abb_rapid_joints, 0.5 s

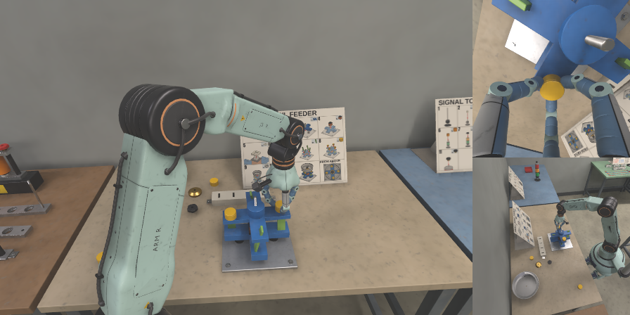R joints 44 12 101 10 58 -51, 333 -317 144, 2 -1 -100, 100 4 2, 28, tips 0 -21 146, 20 12 146, -19 11 146. Torso joints 160. Base. Camera -283 -193 718, 84 0 -54, -3 -100 -5
MoveAbsJ [44.3,12.3,100.8,9.5,57.9,-51.1], vmax, fine, tool0;
g_MoveTo 27.5;
Set_thumb [0.0,-20.7,145.5];
Set_index [19.7,11.9,145.9];
Set_middle [-18.5,11.1,145.7];
Set_torso [160.3];
Set_base [0.0,0.0,0.0];

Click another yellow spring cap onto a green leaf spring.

MoveAbsJ [44.4,11.3,99.6,9.4,60.2,-50.9], vmax, fine, tool0;
g_MoveTo 49.6;
Set_thumb [0.0,-33.0,146.0];
Set_index [29.5,17.7,146.4];
Set_middle [-28.7,17.3,146.4];
Set_base [0.1,-0.1,0.0];
